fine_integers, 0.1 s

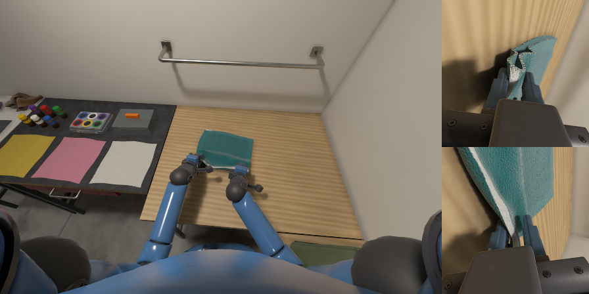R 499 -99 677, 77 -20 -61, 59 -16 79, 24. L 552 106 676, 76 -20 -61, 59 -15 79, 24. Base. Head 0 55. Camera 102 0 1412, 57 0 -82, 0 -100 0
49922,-9917,67711,18434,14212,6986,2359,55239,10577,67644,18437,14206,6913,2403,0,0,0,8,9583

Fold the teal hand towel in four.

48955,-9723,68109,18656,14371,6839,2358,54272,10771,68040,18659,14365,6765,2403,-1,-2,0,8,9573
